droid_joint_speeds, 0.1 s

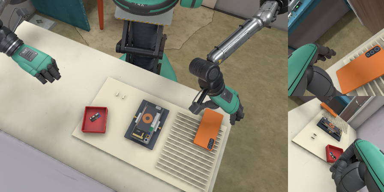R joints 88 64 -57 95 119 -74 -44, 536 -207 129, 5 19 -98, 27 94 20, 0, tips 21 44 80, 18 47 124, 6 44 74, -10 40 67, -23 39 60. L joints 142 49 -130 100 80 -97 115, 549 344 75, -5 2 -100, -26 -97 -1, 96, tips 15 12 123, 21 -105 125, 4 -106 125, -12 -107 121, -28 -103 103. Torso joints 164. Base. Camera 836 132 720, -43 -6 -90, -18 98 2

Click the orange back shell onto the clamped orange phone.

[0.00, -0.01, 0.00, -0.01, 0.00, 0.00, 0.00, 1.00, 0.000, 0.000, 0.000, 0.000, 0.000, 0.000, 0.000, 0.000, 0.000, 0.000, 0.000, 0.000, 0.000, 0.000, 0.000, -0.13, -0.01, -0.02, 0.00, -0.07, 0.09, 0.08, 0.06, 0.000, -0.036, 0.010, -0.001, 0.028, 0.006, 0.000, 0.026, 0.000, 0.000, 0.031, 0.000, -0.003, 0.017, 0.008, 0.000, 0.000, 0.000, 0.00]
